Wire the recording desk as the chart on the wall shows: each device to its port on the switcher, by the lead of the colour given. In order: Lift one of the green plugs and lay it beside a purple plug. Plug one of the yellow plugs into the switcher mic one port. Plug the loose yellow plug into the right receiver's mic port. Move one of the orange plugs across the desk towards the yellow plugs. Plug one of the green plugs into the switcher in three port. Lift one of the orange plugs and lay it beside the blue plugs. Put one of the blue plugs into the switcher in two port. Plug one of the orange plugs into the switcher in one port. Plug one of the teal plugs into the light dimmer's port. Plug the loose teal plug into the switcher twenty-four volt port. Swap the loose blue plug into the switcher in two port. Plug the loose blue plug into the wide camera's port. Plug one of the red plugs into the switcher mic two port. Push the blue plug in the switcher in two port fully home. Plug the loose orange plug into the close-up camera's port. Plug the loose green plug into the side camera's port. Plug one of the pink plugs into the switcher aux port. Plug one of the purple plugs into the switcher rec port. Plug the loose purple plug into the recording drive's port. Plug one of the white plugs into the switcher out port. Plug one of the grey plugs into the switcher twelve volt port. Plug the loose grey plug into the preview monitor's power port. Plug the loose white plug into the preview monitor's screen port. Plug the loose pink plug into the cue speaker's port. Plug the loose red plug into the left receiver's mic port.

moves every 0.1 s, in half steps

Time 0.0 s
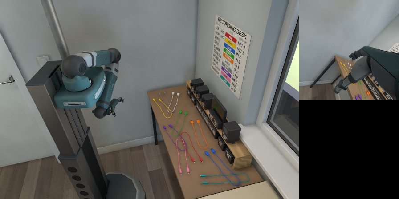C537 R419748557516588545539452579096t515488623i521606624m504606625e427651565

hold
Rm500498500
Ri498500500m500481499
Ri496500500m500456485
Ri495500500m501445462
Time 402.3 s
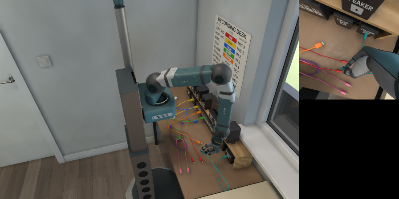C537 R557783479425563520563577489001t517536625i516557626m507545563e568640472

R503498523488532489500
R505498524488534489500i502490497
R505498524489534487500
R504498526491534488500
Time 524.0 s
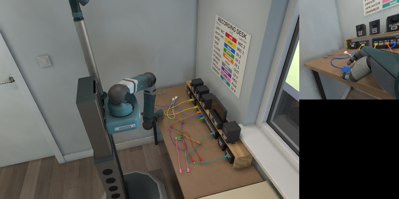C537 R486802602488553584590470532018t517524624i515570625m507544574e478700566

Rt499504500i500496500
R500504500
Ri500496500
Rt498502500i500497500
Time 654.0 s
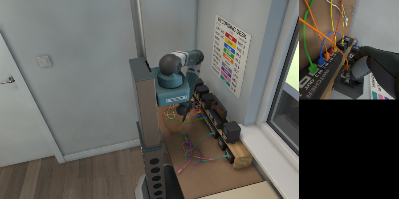C537 R565772576585546526473497596007t514531624i515560626m507545563e557670576

hold
hold
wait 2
R504500501502502500500
R508500500
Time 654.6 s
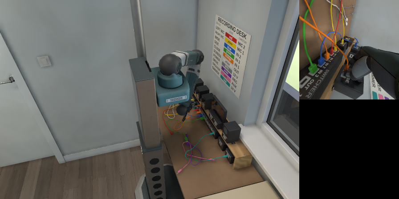C537 R565772577585546525473496596007t514531624i515560626m507545563e557671576

R510500500502504500500
R510500500
R508500500
R508500502500502500500
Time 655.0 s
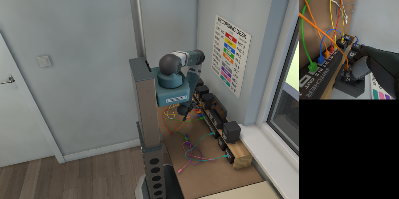C537 R567772577586546524475495597007t514531624i515560626m507545563e558670576

R510500502
R510500502500502500500
R507500504
R507500504
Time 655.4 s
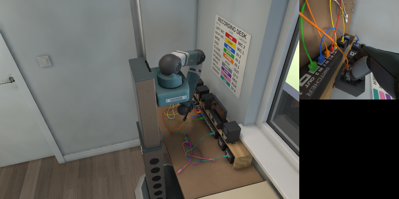C537 R568772577586546523476496597007t515532624i515560626m507545563e559670575

hold
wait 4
R507500504
R509500504
hold
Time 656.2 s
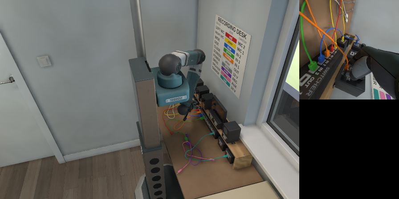C537 R568772577586546523476496597006t515532624i515561626m507545563e559670575

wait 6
R503500503
R498500500
R494500499502498500500
R490500498i504480492
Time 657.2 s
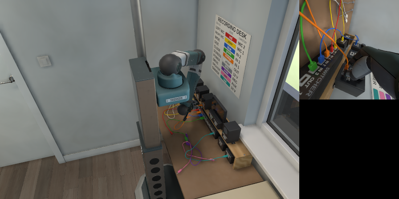C537 R568772577586546524476495597007t515532624i515561626m507545563e559670575

R487500495500496500500
R487500495
R492500498
R498500500
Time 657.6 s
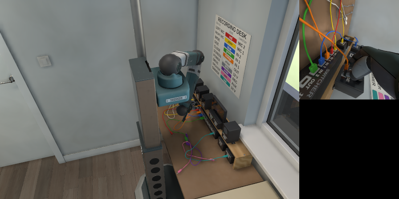C537 R566772576585546525474495597006t515532624i518560626m507545563e557671576

hold
hold
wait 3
R504498501501502504500
R508496500500506508500t504520494i501480492
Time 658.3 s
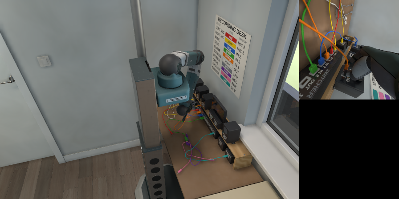C537 R566771576585547524475494597006t514532624i518560626m507545563e558671576

R510498500500506508500
R510500502499504506500
R510500502500502502500
R508500502500502500500
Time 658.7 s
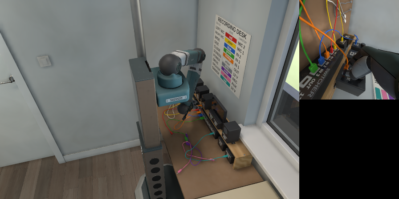C537 R567771576584550522478494597006t517532625i515560626m507545562e559668576

R510500502500502500500
R511500505
R511502505
Rt498518494
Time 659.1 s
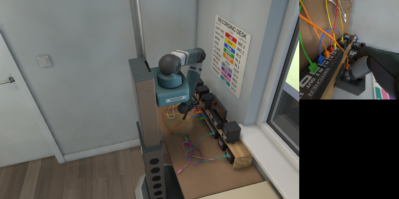C537 R568771576584551521479494598006t519533624i515561626m507545562e560667576

R509502504
hold
hold
hold
Rt497518494
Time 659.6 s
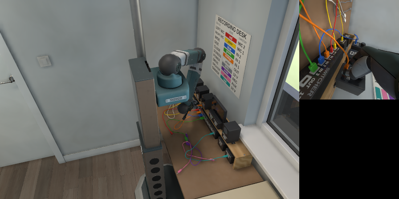C537 R568771576584551521479494598006t519533624i515561626m507545562e560667576

hold
hold
R503502503t496517494
R498502500500498500500
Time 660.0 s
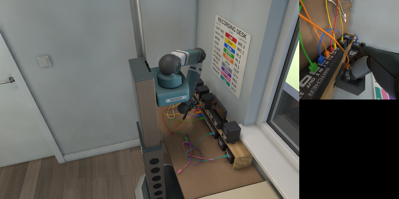C537 R568771576584551521479494598006t518533624i515561626m507545562e560667576

R492504498
R488502497500496500500
R490500498
hold
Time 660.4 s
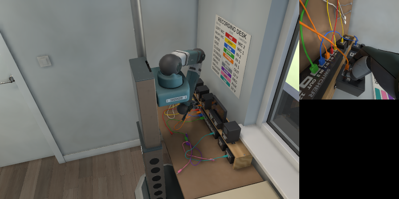C537 R566771576583551523477494597006t512532624i515561626m507545562e559668576

Rt503518494i504479492
hold
R500500500
hold
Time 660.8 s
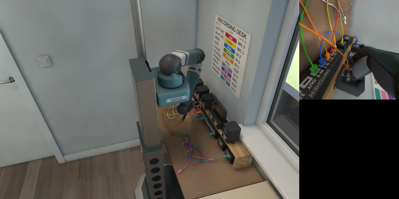C537 R566771576583551523477494597006t512532624i517561626m507545562e558668576

hold
Rt505518494
R500500500502500500500
R500502502508502502500
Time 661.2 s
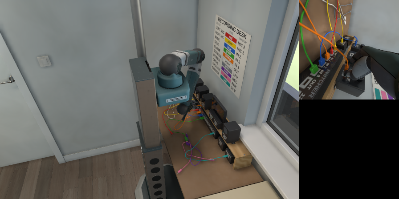C537 R566771576583551523477494597006t513532624i517561626m507545562e558669576

R501502504513504505500
R501502504511504505500
hold
hold
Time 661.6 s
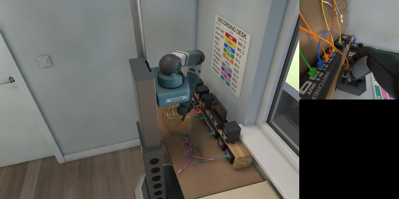C537 R566772577582551525479487597006t513532624i517561626m507545562e558671576

hold
Rt505519494
hold
hold
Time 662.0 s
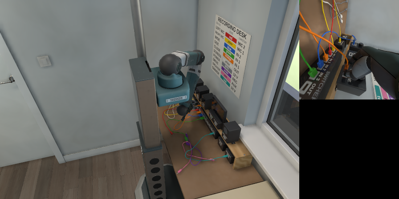C537 R566772577582551525479487597006t515532624i517561626m507545562e558671576

hold
hold
hold
hold
R506498499494500499500
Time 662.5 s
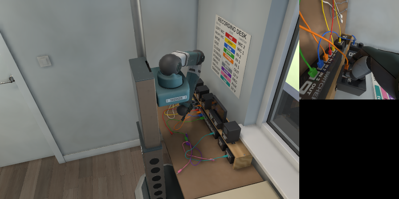C537 R566772577582551525479487597006t515532624i517561626m507545562e558671576

R511496498488498497500
R510496500490500498500
R510498502
R512500503498502500500
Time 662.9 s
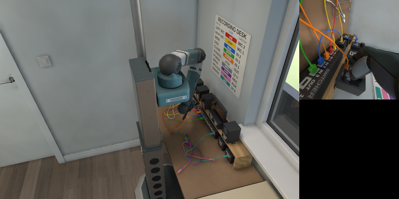C537 R567771577583551522479493597006t516532624i517561626m507545562e559668576

R514500503
R511500505500502500500
R511502505
hold
